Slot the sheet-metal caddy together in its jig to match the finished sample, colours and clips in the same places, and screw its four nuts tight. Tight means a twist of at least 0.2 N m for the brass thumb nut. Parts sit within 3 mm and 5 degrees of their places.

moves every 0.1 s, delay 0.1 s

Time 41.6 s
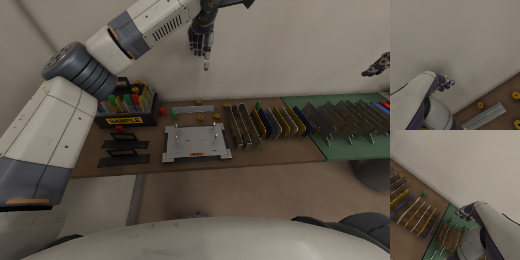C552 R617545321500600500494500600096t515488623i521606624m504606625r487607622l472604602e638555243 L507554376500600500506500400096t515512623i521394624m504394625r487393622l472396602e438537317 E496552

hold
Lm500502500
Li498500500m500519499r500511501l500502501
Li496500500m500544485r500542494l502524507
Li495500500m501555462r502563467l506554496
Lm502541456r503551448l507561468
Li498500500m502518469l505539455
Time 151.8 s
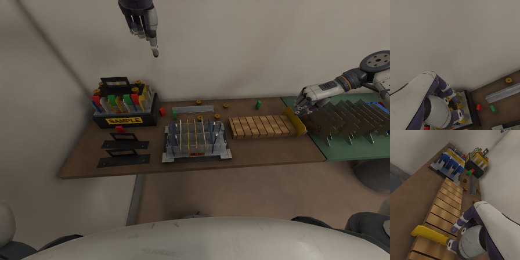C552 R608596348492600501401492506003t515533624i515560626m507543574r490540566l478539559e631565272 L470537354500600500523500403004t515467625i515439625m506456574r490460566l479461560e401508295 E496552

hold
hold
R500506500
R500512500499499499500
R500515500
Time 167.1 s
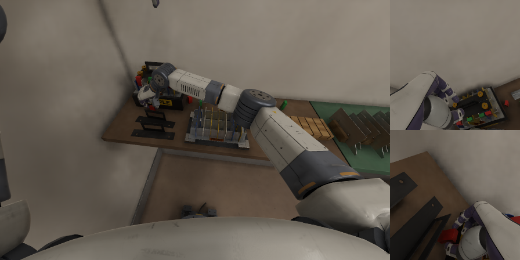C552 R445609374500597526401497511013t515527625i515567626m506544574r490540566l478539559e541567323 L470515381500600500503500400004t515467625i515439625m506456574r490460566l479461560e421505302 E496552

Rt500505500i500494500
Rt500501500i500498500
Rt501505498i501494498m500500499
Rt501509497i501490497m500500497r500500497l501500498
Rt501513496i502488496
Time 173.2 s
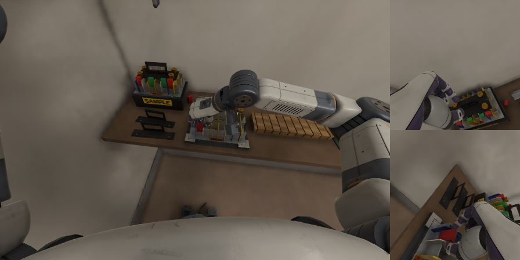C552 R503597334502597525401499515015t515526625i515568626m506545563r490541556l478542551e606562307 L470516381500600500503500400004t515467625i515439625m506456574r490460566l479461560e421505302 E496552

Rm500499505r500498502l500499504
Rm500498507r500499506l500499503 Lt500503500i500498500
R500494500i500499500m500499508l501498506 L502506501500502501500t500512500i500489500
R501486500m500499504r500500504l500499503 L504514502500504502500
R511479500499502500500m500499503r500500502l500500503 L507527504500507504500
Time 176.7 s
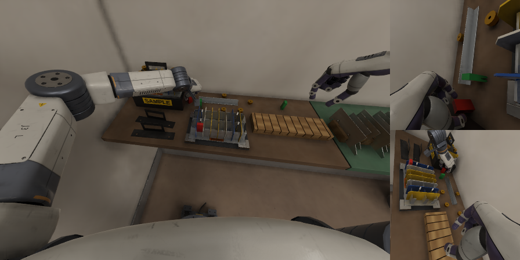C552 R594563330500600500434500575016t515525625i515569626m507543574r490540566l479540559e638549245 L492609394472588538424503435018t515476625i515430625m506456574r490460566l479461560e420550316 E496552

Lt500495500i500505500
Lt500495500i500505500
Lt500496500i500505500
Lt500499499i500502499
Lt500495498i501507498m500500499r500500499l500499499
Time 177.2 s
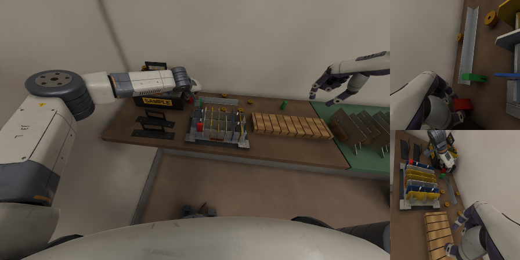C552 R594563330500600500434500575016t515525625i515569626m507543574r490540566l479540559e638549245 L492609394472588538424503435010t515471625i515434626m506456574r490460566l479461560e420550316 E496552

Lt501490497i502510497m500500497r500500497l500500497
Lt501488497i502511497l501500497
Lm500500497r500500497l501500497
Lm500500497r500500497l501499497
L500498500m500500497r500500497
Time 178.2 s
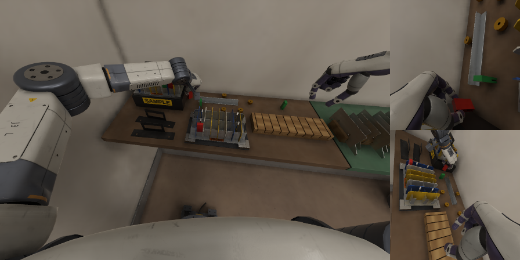C552 R594563330500600500434500575016t515525625i515569626m507543574r490540566l479540559e638549245 L492599394472588538424503435009t515470624i516436625m506456566r491460559l479460553e419545315 E496552

L512453483499506501500e498473495
L521466470500511500500m500499498r499499499l500499499
L529482459500514500500
L533493453500516500500
L535498452500517500500t502489497r500498499
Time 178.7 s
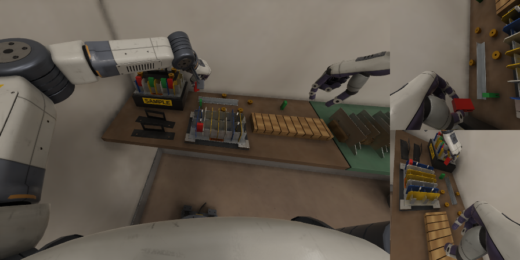C552 R594563330500600500434500575016t515525625i515569626m507543574r490540566l479540559e638549245 L502582380478588542414503449010t515470624i516436625m506455563r490458556l478459551e417534313 E496552

L535501452499518500500e503496500
L534501453499517500500e507496501
L534500452500517500500e508495501
L534500453500517500500
L535500452499517500500
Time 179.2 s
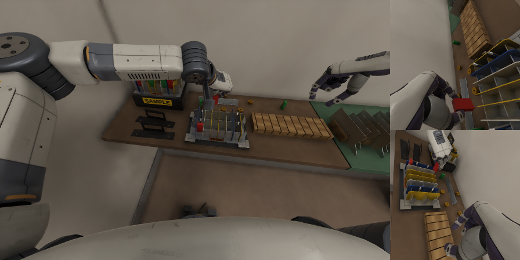C552 R594563330500600500434500575016t515525625i515569626m507543574r490540566l479540559e638549245 L521581355492588547402502478010t516470624i516436625m506455563r490457556l478459551e419532313 E496552

L534501453499517500500
L533503454499517500500
L530506458499515499500e519502504
L522513469500512499500e515506504
L513517482500509500500e509508503
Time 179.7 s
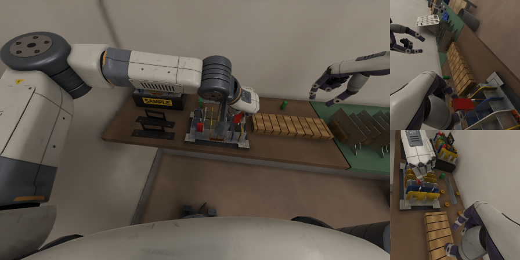C552 R594563330500600500434500575016t515525625i515569626m507543574r490540566l479540559e638549245 L538583332506588547400503507010t516470624i516436625m506455563r490457556l478459551e428532315 E496552

L505513493
L501505498
hold
hold
L500493501500501500500
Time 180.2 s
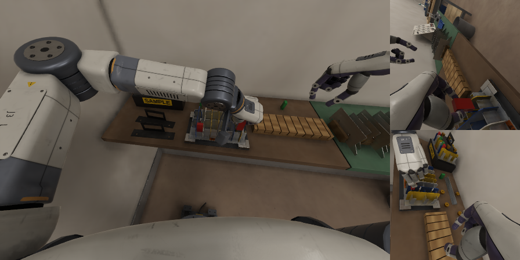C552 R594563330500600500434500575016t515525625i515569626m507543574r490540566l479540559e638549245 L540587328508588547401502513010t516470624i516436625m506455563r490457556l478459551e431535316 E496552

L500486501
L500477500
L500471500
L500471500
L500477500
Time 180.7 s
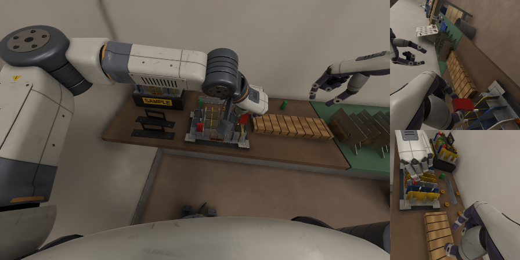C552 R594563330500600500434500575016t515525625i515569626m507543574r490540566l479540559e638549245 L540577329509588547401502514010t516470624i516436625m506455563r490457556l478459551e430530315 E496552

L500487500
hold
hold
hold
R500499500 L500499500
R500495500e500496500 L500496500e500493499
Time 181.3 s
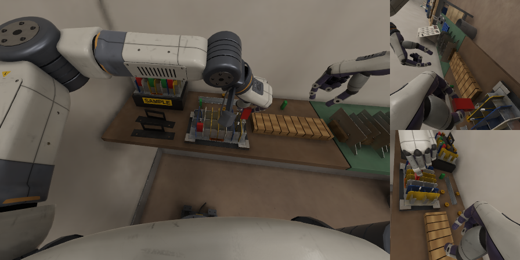C552 R594563330500600500434500575016t515525625i515569626m507543574r490540566l479540559e638549245 L540572329508588547401502514010t516470624i516436625m506455563r490457556l478459551e430527314 E496552

R500491500e500491500 L500491500e500488499
R500487500e500486500 L500486500e500485500
R500483500e500482500 L500483499e500483500
R500478500e500480501 L500479500e500480500
R500475500e500480502 L500475500e500477499
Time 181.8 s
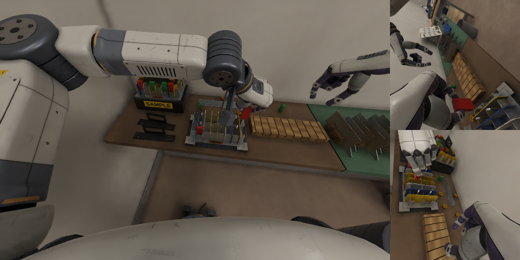C552 R594563330500600500434500575016t515525625i515569626m507543574r490540566l479540559e638550245 L540572328509588546401502514010t516470624i516436625m506455563r490457556l478459551e430527314 E496552

R500475500e500480502 L500475500e500478499
R500480500e500481500 L500479500e500480500
R500482500e500481500 L500481500e500481500
R500480500e500481500 L500481500e500481500
R500481500e500481500 L500480500e500481500
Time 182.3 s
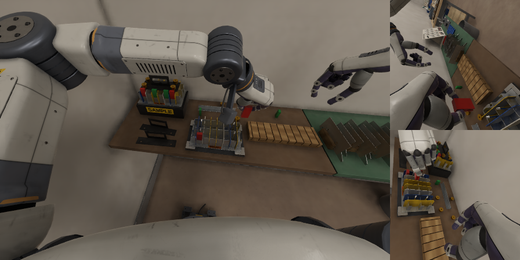C552 R594561330500600500434500575016t515525625i515569626m507543574r490540566l479540559e638550246 L540570329508588546401502514010t516470624i516436625m506455563r490457556l478459551e430527314 E496552

R500481500e500481500 L500481500e500481500
R500482500e500481499 L500482500e500481500
R500481500e500481500 L500481500e500481500
R500481500e500481500 L500481500e500481500
R500480500e500481500 L500481500e500481500
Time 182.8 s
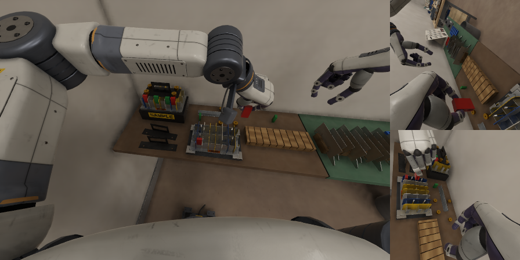C552 R594561330500600500434500575016t515525625i515569626m507543574r490540566l479540559e638550246 L540570329509588546401502514010t516470624i516436625m506455563r490457556l478459551e430527314 E496552

R500482500e500481499 L500482500e500482500
R500482500e500482499 L500482500e500482500
R500483500e500482499 L500483500e500482500
R500482500e500482500 L500482500e500482500
R500482500e500482500 L500482499e500482500
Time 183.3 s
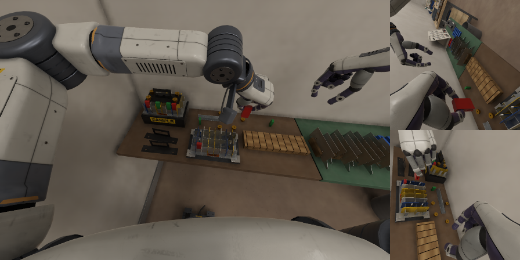C552 R594561330500600500434500575016t515525625i515569626m507543574r490540566l479540559e638550246 L540570329508588547401502514010t516470624i516436625m506455563r490457556l478459551e430527314 E496552

R500481500e500482500 L500481499e500482500
R500481500e500482500 L500481500e500481500
R500482500e500482500 L500482500e500481500
R500482500e500481499 L500482500e500481500
R500481500e500481500 L500481500e500481500
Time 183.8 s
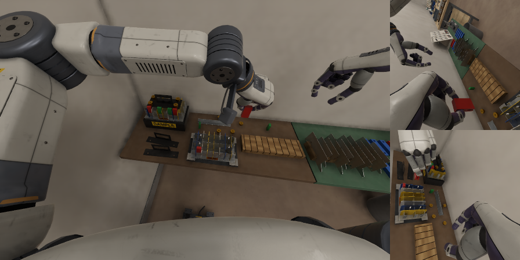C552 R594561330500600500434500575016t515525625i515569626m507543574r490540566l479540559e638550246 L540570328508588547401502514010t516470624i516436625m506455563r490457556l478459551e430527314 E496552

R500482500e500482499 L500482500e500482501
R500481500e500480499 L500481500e500481501
R500478500e500478500 L500478500e500478500
R500478500e500478500 L500478500e500478500
R500479500e500479500 L500479500e500479500
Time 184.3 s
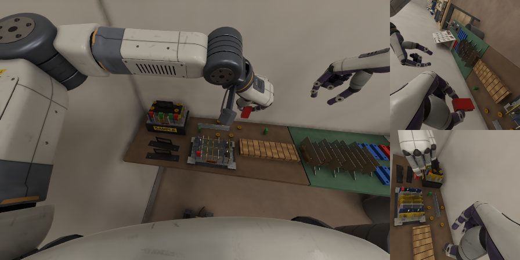C552 R594561330500600500434500575016t515525625i515569626m507543574r490540566l479540559e638550246 L540571328509588547401502514010t516470624i516436625m506455563r490457556l478459551e430527314 E496552

R500481500e500479499 L500481500e500480500
R500485500e500480497 L500484500e500481501
R500489500e500483497 L500489500e500485501
R500493500e500491498 L500494500
hold
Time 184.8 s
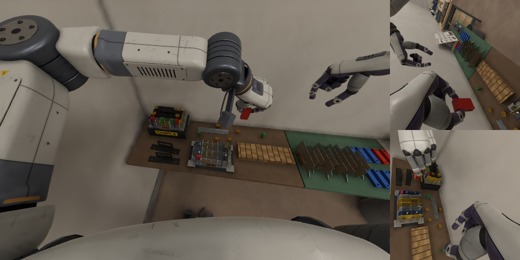C552 R594564330500600500434500575016t515525625i515569626m507543574r490540566l479540559e638550245 L540573328509588547401502514010t516470624i516436625m506455563r490457556l478459551e430527314 E496552

hold
hold
hold
hold
B502500504
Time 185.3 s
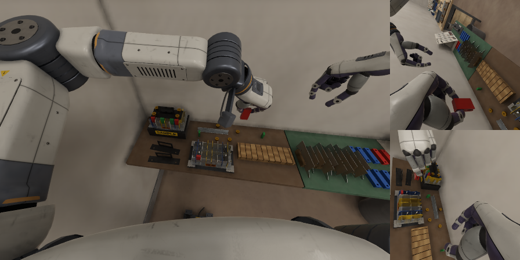C552 R594563330500600500434500575016t515525625i515569626m507543574r490540566l479540559e638550245 L540573328509588546401502514010t516470624i516436625m506455563r490457556l478459551e430527314 E496552

B510498517
B521496535
B530494550
B534491556
L499502507 B531490552
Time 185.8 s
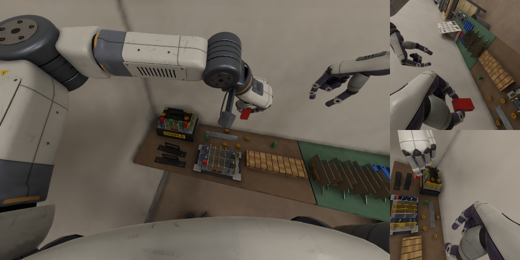C552 R594563330500600500434500575016t515525625i515569626m507543574r490540566l479540559e638550241 L540572329509588547401502514010t516470624i516436625m506455563r490457556l478459551e432527315 E496552

B523492540
B511496520
hold
hold
hold
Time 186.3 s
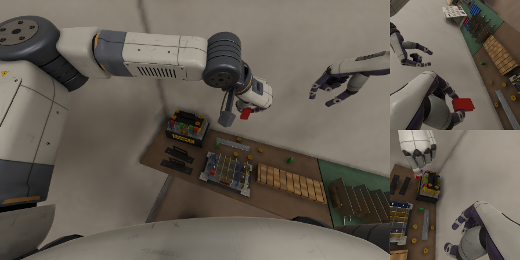C552 R594563330500600499434500575016t515525625i515569626m507543574r490540566l479540559e638550246 L540573329509588546401502514010t516470624i516436625m506455563r490457556l478459551e430527314 E496552

hold
hold
hold
hold
hold
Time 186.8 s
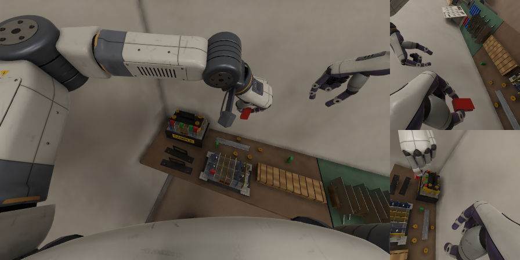C552 R594563330500600499434500575016t515525625i515569626m507543574r490540566l479540559e638549244 L540573328508588546401502514010t516470624i516436625m506455563r490457556l478459551e430527313 E496552

hold
hold
E496501
E476507
E446515
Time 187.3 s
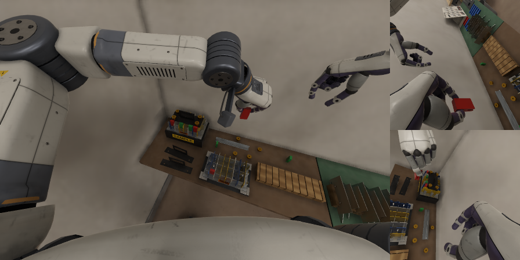C552 R593563331500600500433500574016t515525625i515569626m507543574r490540566l479540559e638550246 L539573329508588547401502513010t516470624i516436625m506455563r490457556l478459551e430527313 E496552

E414524
E395529
E396529
E417523
hold
